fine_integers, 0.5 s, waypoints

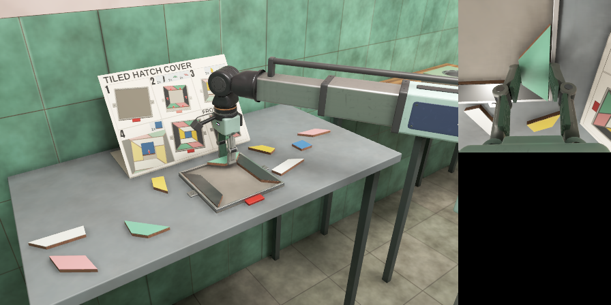R 426 -644 871, 0 0 -100, -2 -100 0, 37. Base. Camera 930 160 1384, -47 -75 -47, -84 55 -3
42647,-64364,87150,31395,-324,26,3711,0,0,0

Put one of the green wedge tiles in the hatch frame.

42570,-64560,86674,31387,-328,33,4725,2,3,0
